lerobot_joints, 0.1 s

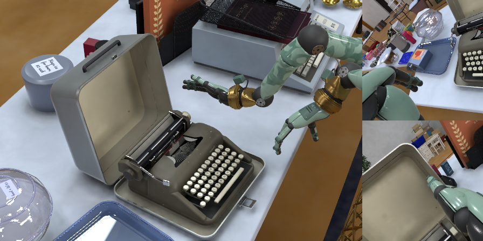R joints 124 -3 -13 104 36 51 90, 540 -329 232, 98 0 -19, -4 -98 -18, 25, tips 47 87 62, 22 121 81, 3 129 86. L joints 145 8 64 101 105 65 -95, 396 -6 311, 0 0 -100, -100 0 0, 81, tips 13 10 103, 18 -89 104, 3 -89 105. Torso joints 673. Camera 989 866 1250, -26 -72 -65, -94 34 0
{"right_j1.pos": 123.7, "right_j2.pos": -2.5, "right_j3.pos": -13.1, "right_j4.pos": 104.1, "right_j5.pos": 35.6, "right_j6.pos": 51.5, "right_j7.pos": 90.1, "right_grip.pos": 31, "right_thumb_x.pos": 46.5, "right_thumb_y.pos": 87.4, "right_thumb_z.pos": 62.1, "right_index_x.pos": 22.2, "right_index_y.pos": 120.9, "right_index_z.pos": 81.3, "right_middle_x.pos": 3.4, "right_middle_y.pos": 128.6, "right_middle_z.pos": 86.0, "left_j1.pos": 145.0, "left_j2.pos": 8.2, "left_j3.pos": 63.8, "left_j4.pos": 100.6, "left_j5.pos": 104.6, "left_j6.pos": 64.5, "left_j7.pos": -95.1, "left_grip.pos": 100, "left_thumb_x.pos": 12.7, "left_thumb_y.pos": 10.3, "left_thumb_z.pos": 103.3, "left_index_x.pos": 17.8, "left_index_y.pos": -89.0, "left_index_z.pos": 104.3, "left_middle_x.pos": 3.5, "left_middle_y.pos": -89.5, "left_middle_z.pos": 105.3, "t1.pos": 673.3}

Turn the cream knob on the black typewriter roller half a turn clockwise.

{"done": true}
